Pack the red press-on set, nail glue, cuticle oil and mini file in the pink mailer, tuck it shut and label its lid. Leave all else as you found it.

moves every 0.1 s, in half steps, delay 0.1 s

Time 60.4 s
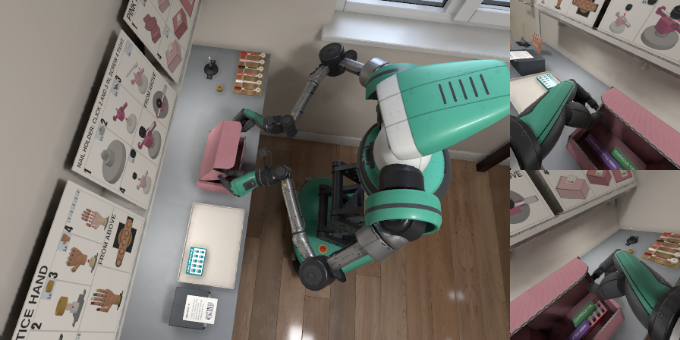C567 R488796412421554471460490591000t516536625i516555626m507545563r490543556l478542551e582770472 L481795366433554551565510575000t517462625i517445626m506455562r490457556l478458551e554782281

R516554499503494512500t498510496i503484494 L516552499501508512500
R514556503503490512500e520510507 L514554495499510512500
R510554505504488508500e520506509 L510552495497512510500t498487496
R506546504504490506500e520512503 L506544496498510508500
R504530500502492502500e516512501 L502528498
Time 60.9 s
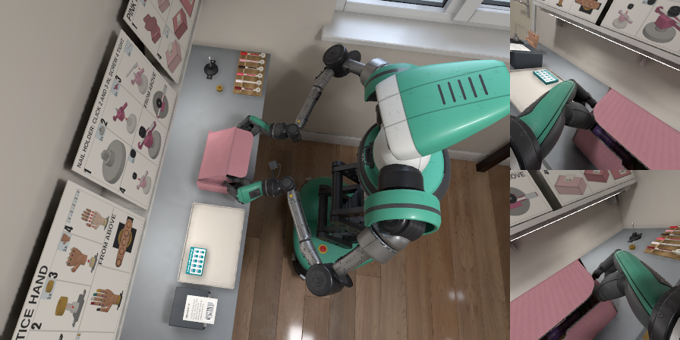C567 R491807412417546468456482588000t515535624i517554626m507545563r490543556l478542551e588774474 L484807365430546555568518571000t516463625i517445626m506455562r490457556l478458551e560785276

L500514500500504500500
hold
R498506498
Rt500510497i502489496 Lt500489497i501511496
Rt500503499i500496499 Lt500496499i500504499
R498504498t500499500i500501500 Lt500501500i500499500
Rt500499500 Lt500502500
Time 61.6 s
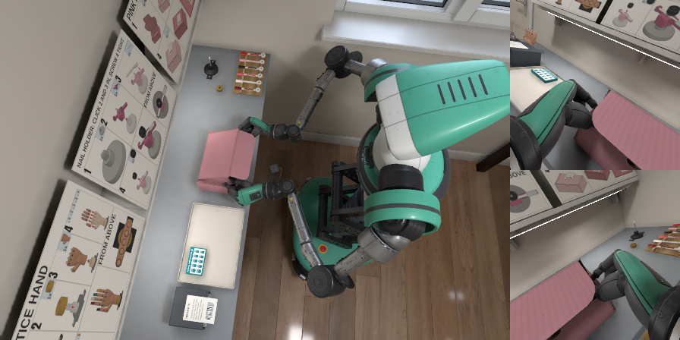C567 R492809412417544466455481587001t515534624i517555626m507545563r490543556l478542551e590775474 L485809365430544557569519570000t516464625i516444627m506455562r490457556l478458551e561785275

Rt500498500i500501500 L498504502t500502500i501499500
Rt500498500i500502500 Lt500502500i500498500
Rt499494500i499506499m500500502r500499501l500499501 Lt500505499i500494499m500500502r500501501l500501501
Rt499492500i498513498r500497503l501497503 Lt500509499i499488498r500501502l500500503
Rt500495500i498513498m500499507r500498506l500498505 Lt499507499i498489497m500501507r500502506l500501504
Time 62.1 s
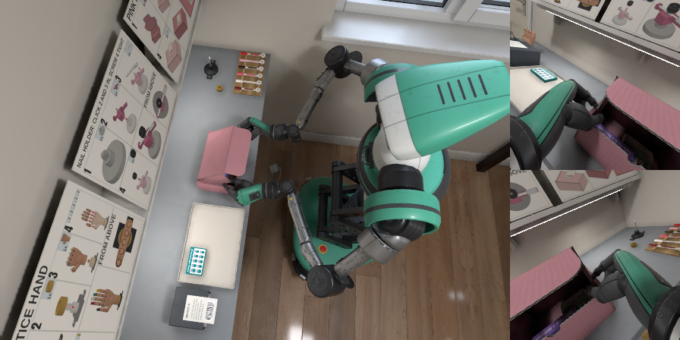C567 R492810412418545466454482587008t515529625i516560626m507545564r490542556l478541551e590775474 L485809365431545557569519569006t516468625i516439626m506455563r490457556l478459551e561785275

Rt500499500m500499504r500499504 Lt499504500i498492498m500503506r500501504l501503504
Ri500500501m500499507r500500503l500500502 Li499499500m500501508r500501506l501502505
Ri500497501m500500506r500500502l501500502 L500498500t500499500i500503501m500500502r500501505l500500503
R502496502t500501500i500496501m500500502r500500502 L500496500t500499500m500500502l500499503
R504492502m499500502r500500502 L502492498m500500502l501500502
